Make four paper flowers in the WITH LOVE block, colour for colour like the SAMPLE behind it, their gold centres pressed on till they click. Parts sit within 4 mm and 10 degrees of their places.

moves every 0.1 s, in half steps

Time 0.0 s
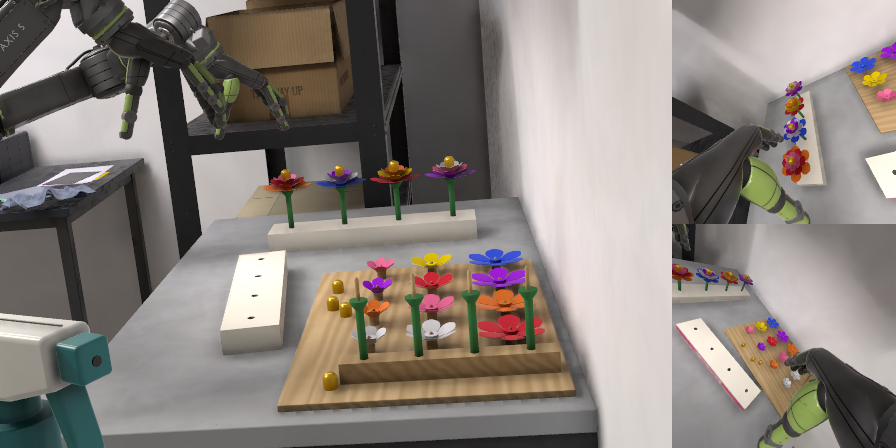C514 R441543572499600500595501531096t515488623i521606624m504606625r487607622l472604602e369540529 L457563690500600501405500469096t515512623i521394624m504394625r487393622l472396602e386536740

R496498502 L496498502
hold
Re506508499 Le502498499
R498498501e513514498 L498500501e503494501
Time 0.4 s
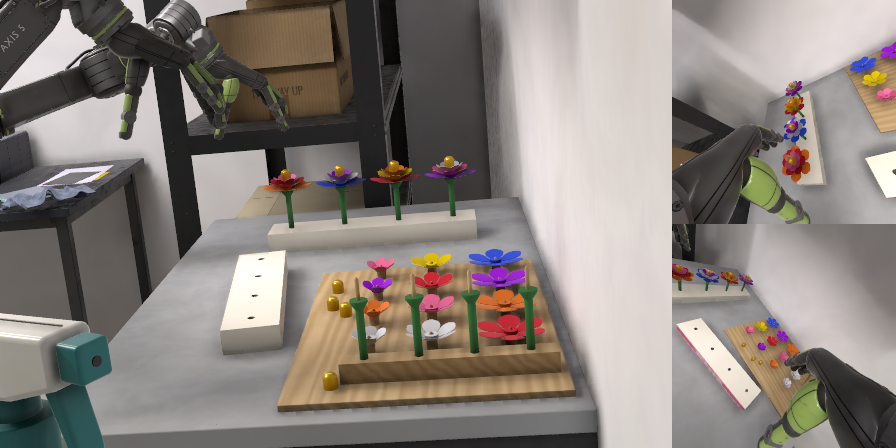C514 R441543572499600501595501531096t515488623i521606624m504606625r487607622l472604602e370540529 L457563690500600501405500469096t515512623i521394624m504394625r487393622l472396602e386536740

Re522524500 Le503492501
Re534536505 Le502488504
Re544546512 Le502488504
Re546544517 Le502486504
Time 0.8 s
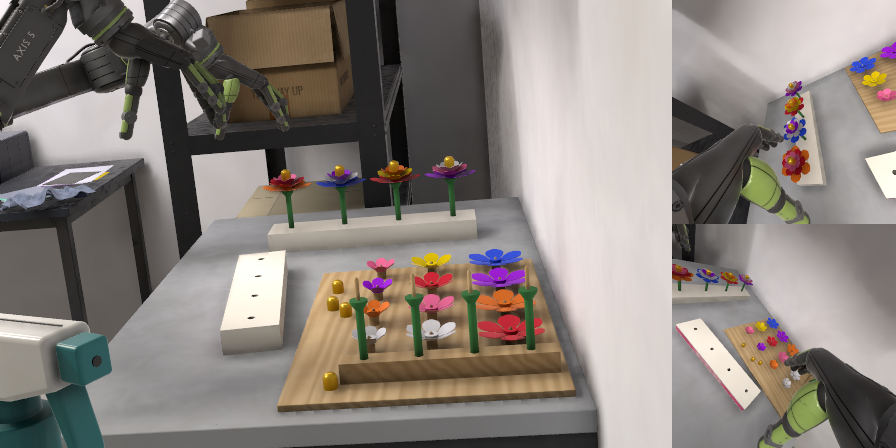C514 R441543572500600501595500531096t515488623i521606624m504606625r487607622l472604602e377547530 L457563690500600501405500469096t515512623i521394624m504394625r487393622l472396602e386533741

Re538536517 L496498502e502488504
Re525522514 Le501488502
Re514514511 Le501490502
hold
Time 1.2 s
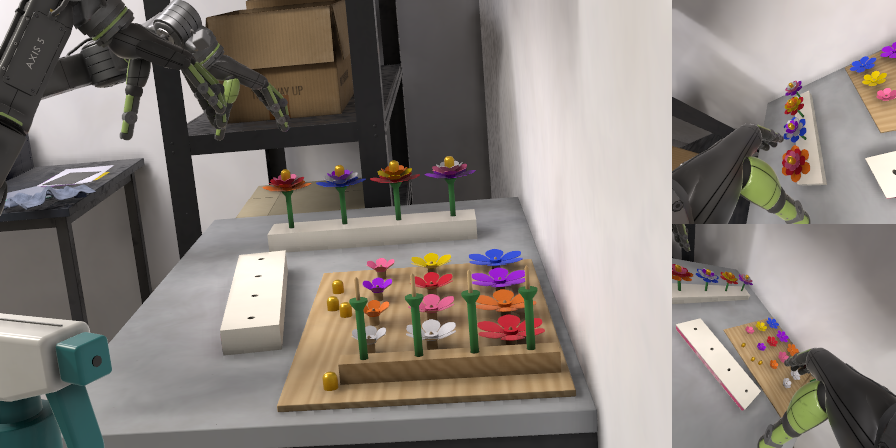C514 R441543572500600501595500531096t515488623i521606624m504606625r487607622l472604602e383553533 L457563690500600501405500469096t515512623i521394624m504394625r487393622l472396602e386531742

R496496502
L496498502
hold
hold
hold
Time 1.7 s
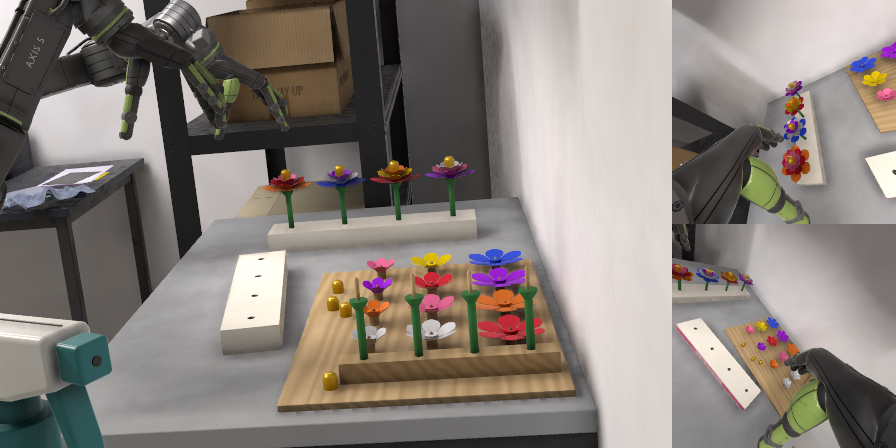C514 R441543572499600500595501531096t515488623i521606624m504606625r487607622l472604602e383553533 L457563690500600501405500469096t515512623i521394624m504394625r487393622l472396602e386531742

B500499501
B501493510
B504482525
B507469542
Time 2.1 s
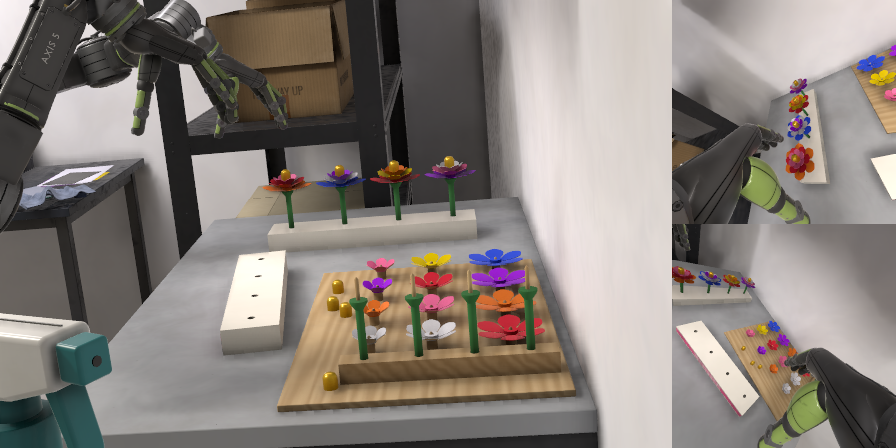C514 R447543575500600500593500536096t515488623i521606624m504606625r487607622l472604602e389553532 L456562693500600500406500465096t515512623i521394624m504394625r487393622l472396602e385531741

B509460555
B510454563
B510454564
B510457560
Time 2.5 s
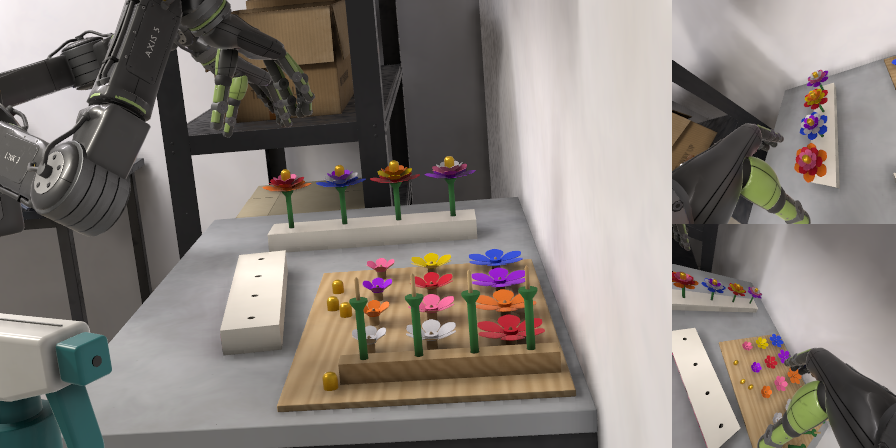C514 R471544581499600501585501552096t515488623i521606624m504606625r487607622l472604602e419553530 L459563699500600501415500448096t515512623i521394624m504394625r487393622l472396602e378531735

B508465549
B505476534
B503489516
hold
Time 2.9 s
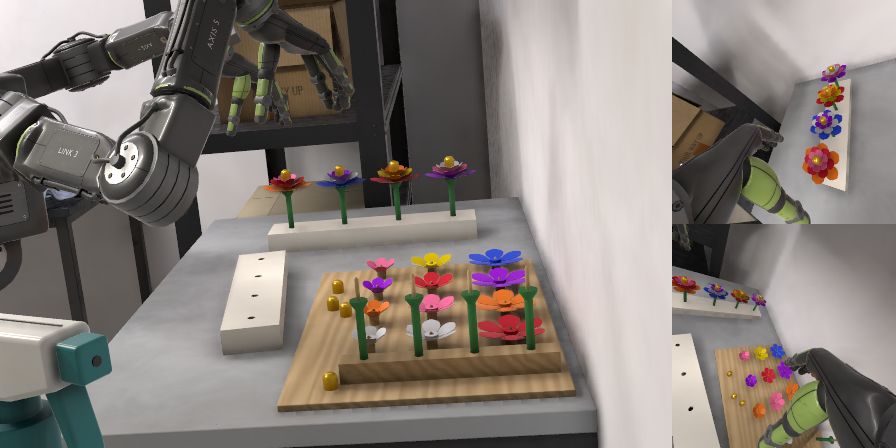C514 R481544587499600500580501560096t515488623i521606624m504606625r487607622l472604602e438552531 L459563703500600501419500441096t515512623i521394624m504394625r487393622l472396602e374531731

hold
hold
hold
hold
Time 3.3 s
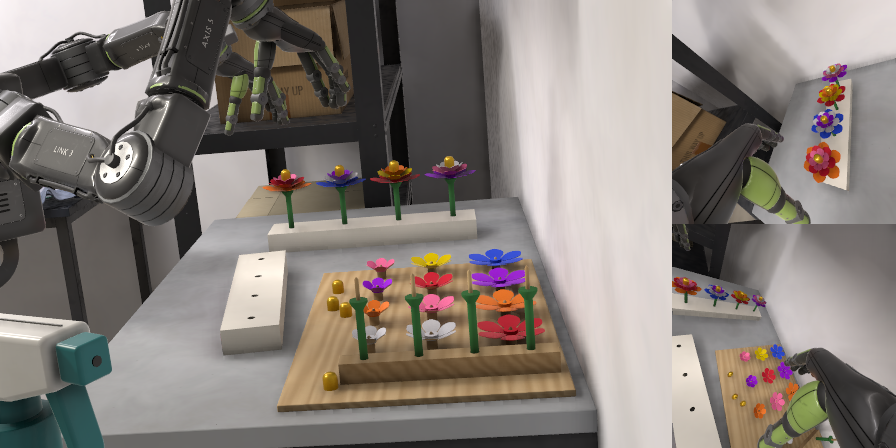C514 R481543587499600500580500559096t515488623i521606624m504606625r487607622l472604602e438553531 L458563703500600501419500441096t515512623i521394624m504394625r487393622l472396602e375531731

hold
hold
hold
hold
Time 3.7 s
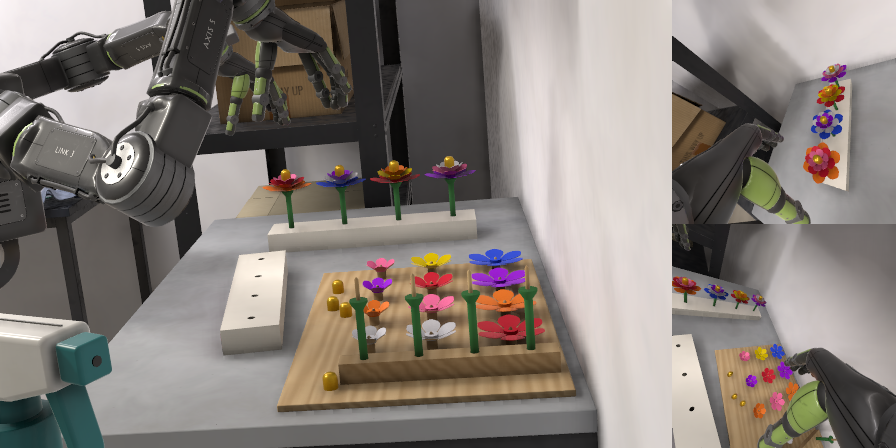C514 R481543587499600500580500560096t515488623i521606624m504606625r487607622l472604602e438553531 L459563703500600501419500441096t515512623i521394624m504394625r487393622l472396602e375531731

Ri498500500m500487500r500495501 L497498499
Ri496500500m500461491r500472499l501485506
Ri495500500m501444468r501440477l505454502
Rm502455454r502443452l507438477
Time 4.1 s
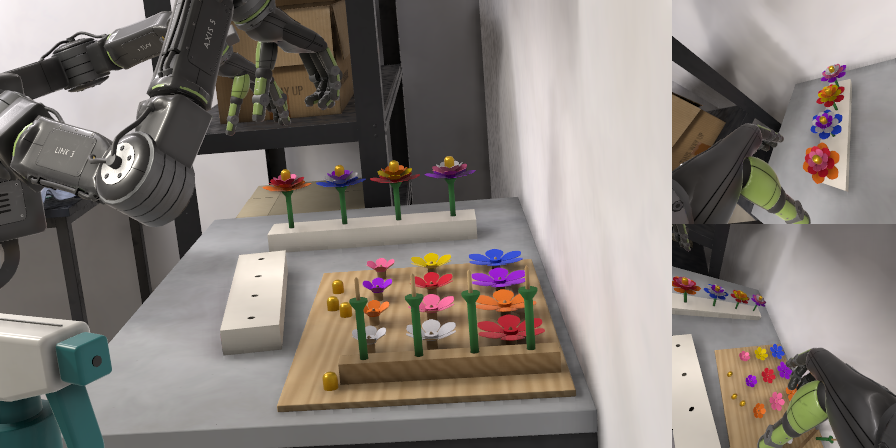C514 R481543587499600500580501559077t515488623i517605624m505554604r485556609l473569608e438553531 L459563703500600501419500441096t515512623i521394624m504394625r487393622l472396602e375531731

Ri498500500m502479461r505469448l506455454
Rm501495481r502494470l504484459
Rr500500493
Rm500500498r500500498l501500497
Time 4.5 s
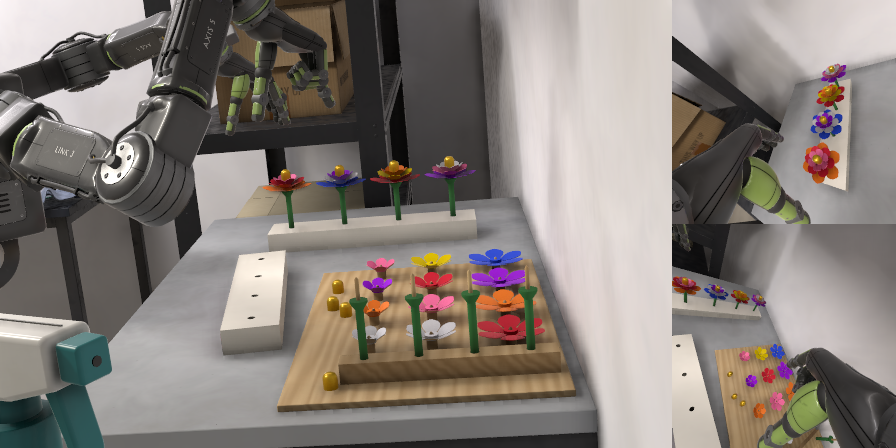C514 R481543587499600500580500559072t515488623i515606624m506544575r490540568l479538562e438553531 L459563703500600501419500441096t515512623i521394624m504394625r487393622l472396602e375531731

R498498501m500500499r500500498l501500498
hold
R501496502
R504494503497498499500
R504494504496498497500e498484496
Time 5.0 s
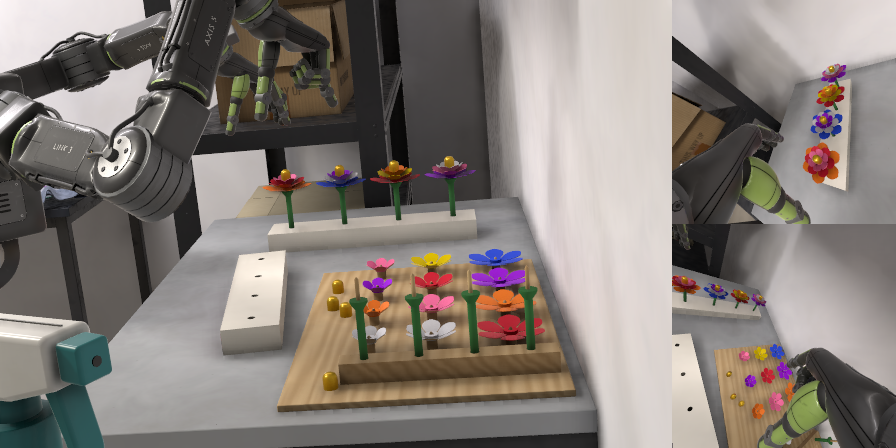C514 R482543587499600499580501560072t515488623i515606624m506543574r490540566l479539560e437551531 L459563703500600501419500441096t515512623i521394624m504394625r487393622l472396602e375531731

R509494504496498496500e498484496
R513494503494498496500e497480495
R515494499494500496500
R517496494494502496500
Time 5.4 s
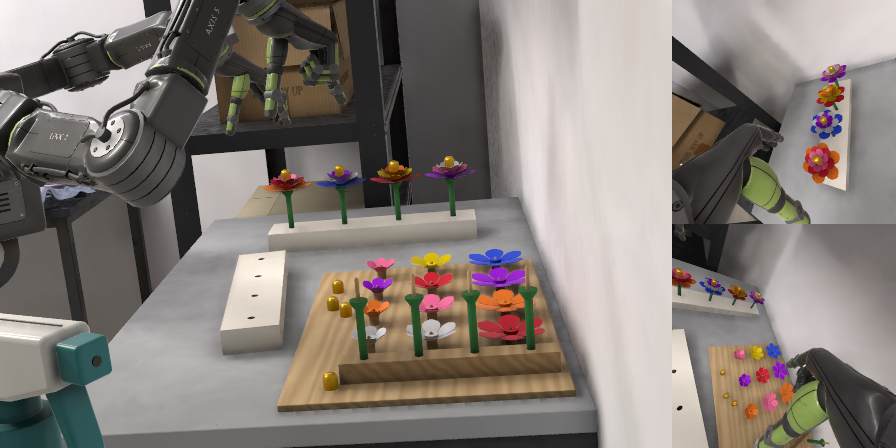C514 R486543587502600494580502561072t515488623i515606624m506543574r490540566l479539560e436546529 L459563703500600501419500441096t515512623i521394624m504394625r487393622l472396602e375531731

R519498488494502496500
R521498483496504496500e481472485
R523502475496506496500e476466479
R524506463496508497500e469470478 Le504502498
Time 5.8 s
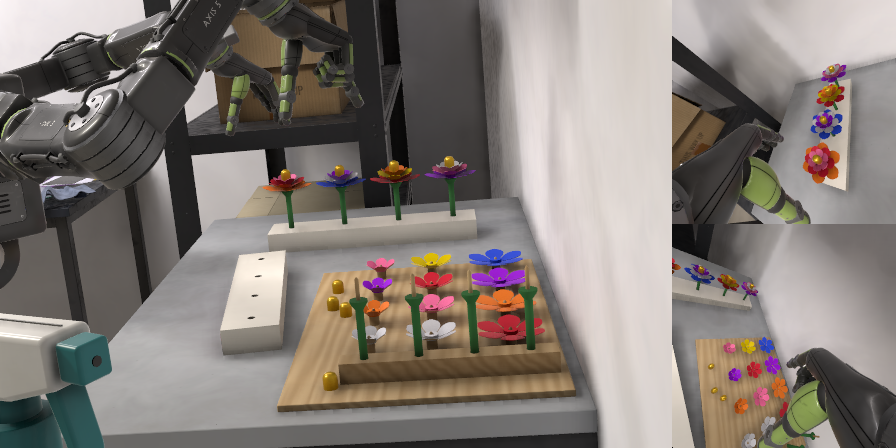C514 R491544582504599490582503558072t515488623i515606624m506543574r490540566l479539560e432539526 L459563703500600501419500441096t515512623i521394624m504394625r487393622l472396602e375531731

R524510454496510497500e468476476
R523512444498512496500e463478476
R521520434499514498500e458482474
R519526426500516500500e456488475
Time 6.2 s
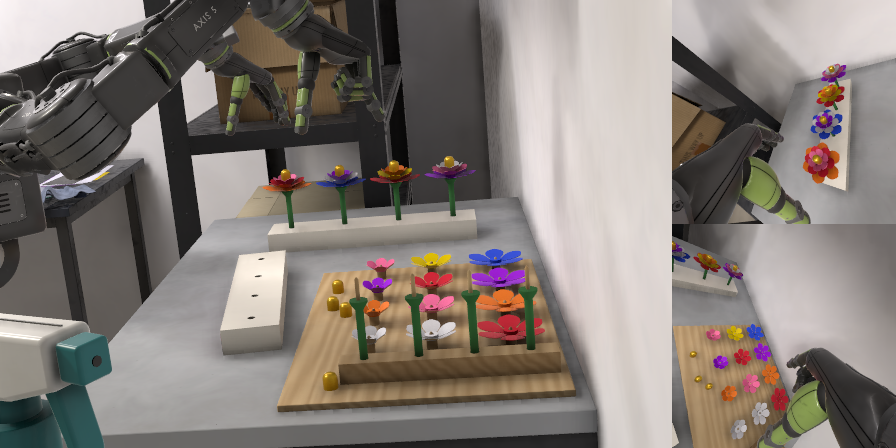C514 R497548569504599489587502549072t515488623i515606624m506543574r490540566l479539560e424535520 L459563703500600501419500441096t515512623i521394624m504394625r487393622l472396602e375531731

R514528421502516499500e457494477
R509532420504516498500e452502475
R504538418504518500500e454502478
R500542420505518502500e454506480
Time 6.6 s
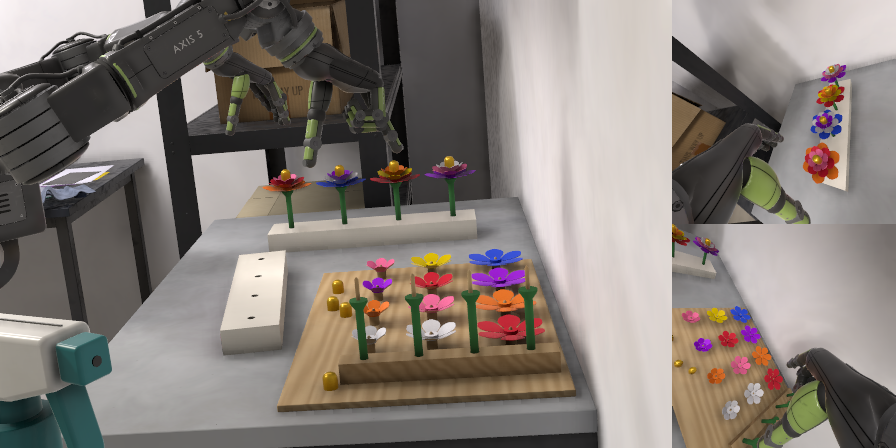C514 R499556551502600492593501538072t515488623i515606624m506543574r490540566l479539560e414534515 L459563703500600501419500441096t515512623i521394624m504394625r487393622l472396602e375531731

R496544424507516501500e458512483
R492542430506514499500e463518485
R489544438504514500500e467518487
R489540447504512500500e468516489
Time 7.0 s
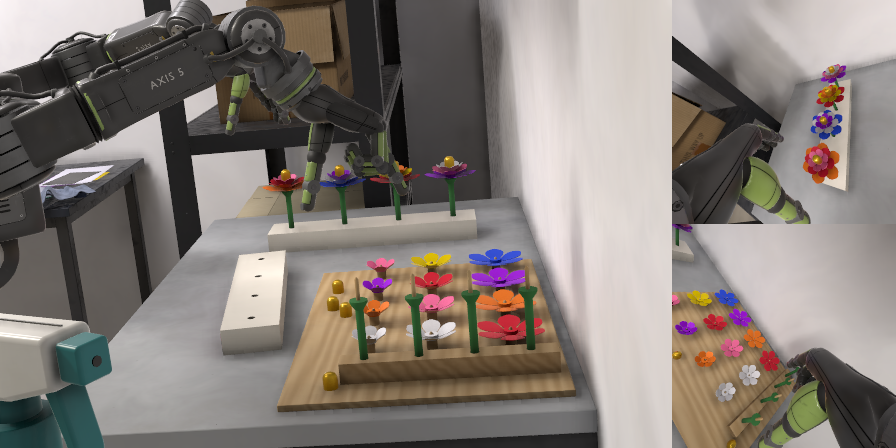C514 R498566537501600496596500528072t515488623i515606624m506543574r490540566l479539560e405538512 L459563703500600501419500441096t515512623i521394624m504394625r487393622l472396602e375531731

R488536457505510502500e479516493
R488528468505508502500e479512495
R490522476503506501500e489510496
R492514484502504499500
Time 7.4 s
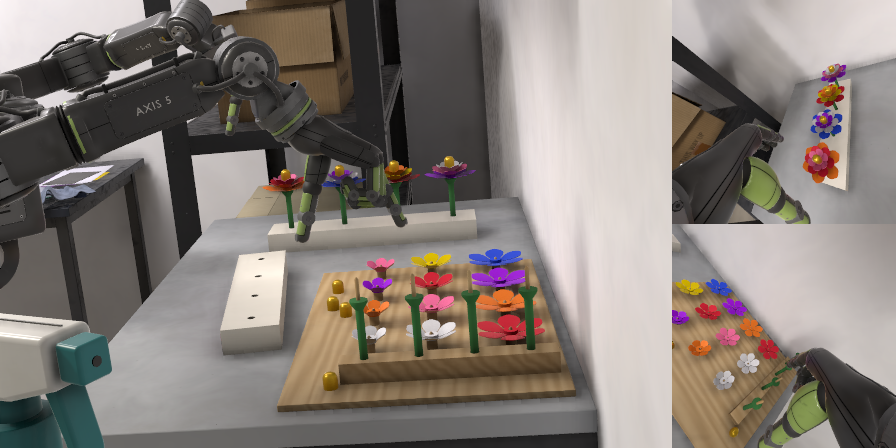C514 R496573530500600500597500522072t515488623i515606624m506543574r490540566l479539560e401541511 L459563703500600501419500441096t515512623i521394624m504394625r487393622l472396602e375531731

hold
hold
hold
hold
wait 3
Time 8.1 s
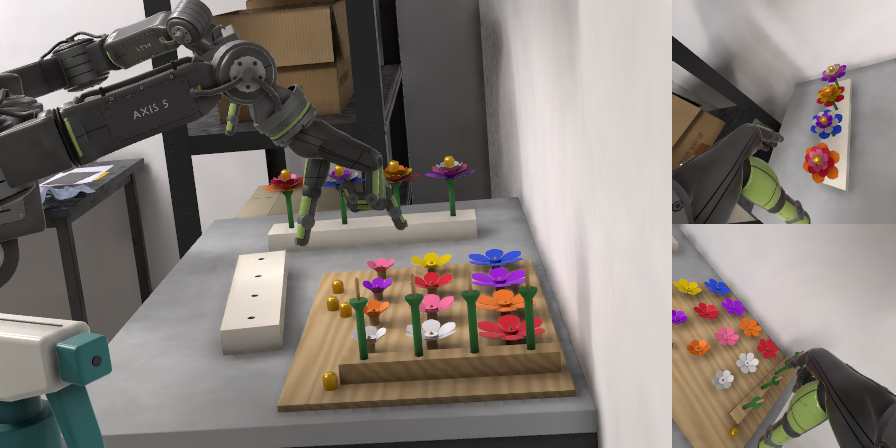C514 R496573530500600500598500522072t515488623i515606624m506543574r490540566l479539560e400541510 L459563703500600501419500441096t515512623i521394624m504394625r487393622l472396602e375531731

R496494500
R494494501
hold
hold
hold
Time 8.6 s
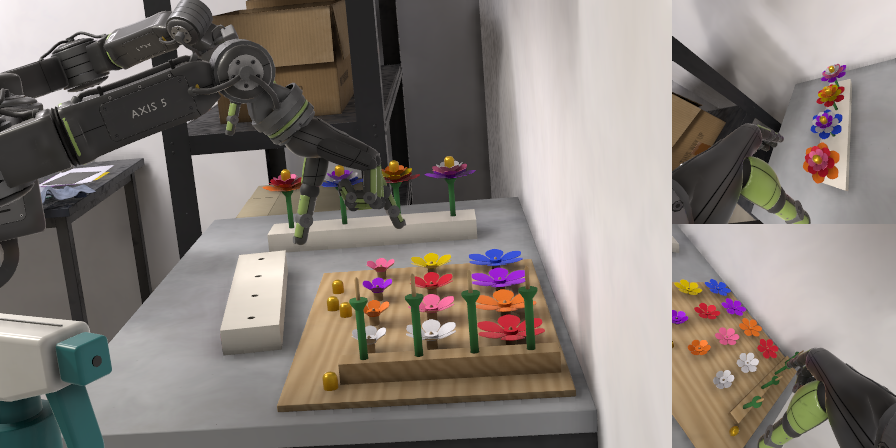C514 R496573530500600500598500522072t515488623i515606624m506543574r490540566l479539560e400541510 L459563703500600501419500441096t515512623i521394624m504394625r487393622l472396602e375531731

Rt500511502i500489502 L505498520
R498500501 L512498541
R499518503t500514501i500487501 L518500563
R499540503t500510500i500489500 L524500575
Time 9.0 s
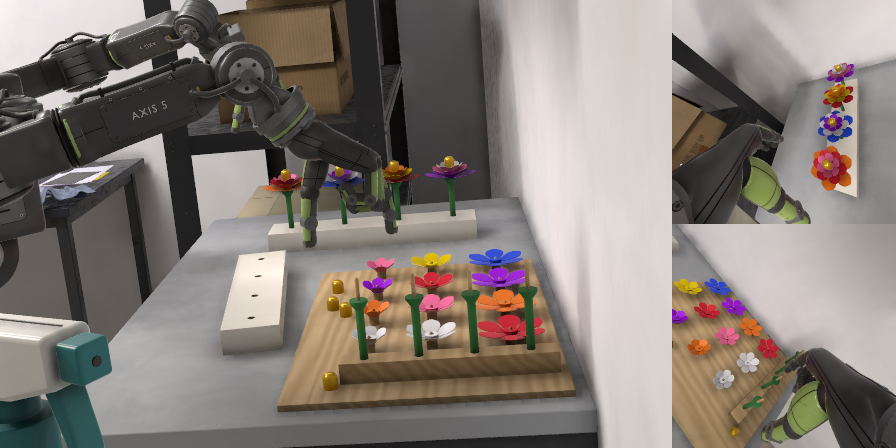C514 R496574530500600500598500522054t515500625i515593626m506543574r490540566l479539560e399541510 L461563711500600501419500441096t515512623i521394624m504394625r487393622l472396602e374531732

R499552503t500509499i500490499 L526498579
R499556503498500501500t500509499i500490499 L525498572
R498556501t500510500i500488500 L520498557
R496552502500500500500t500511500i500489500 L512498538
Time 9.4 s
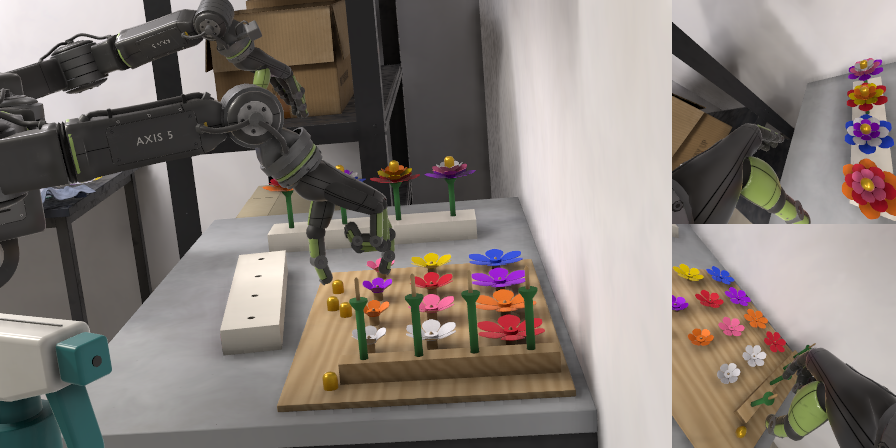C514 R496587531500600499598501522034t515512624i515579625m506543574r490540566l479539560e399541510 L467563726499600500419500441096t515512623i521394624m504394625r487393622l472396602e374532732

R496546500t500510500i500495500 L504498521
R497542499t500500499i500497500l500500499
R497532499t500510498i501486497m500500498r500500498l500500498
R496520502t500502500i500497500m500501500r499500500l500500499
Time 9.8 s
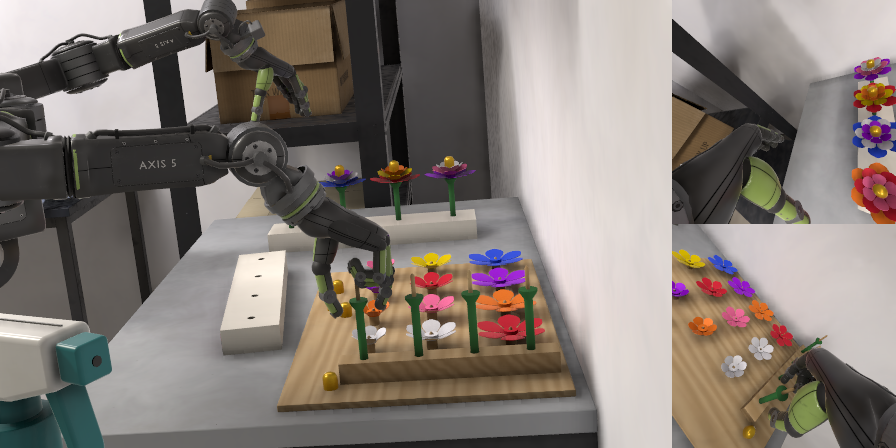C514 R496597530500600500598501522021t515520624i516569625m506543574r490540566l479539559e399542510 L468563729500600500419500441096t515512623i521394624m504394625r487393622l472396602e374532732

R496508502t501515498i501488498m500500498r500500498l500500499
Rt500498501i499507501m500500501r500500501l500500501
hold
R498496501
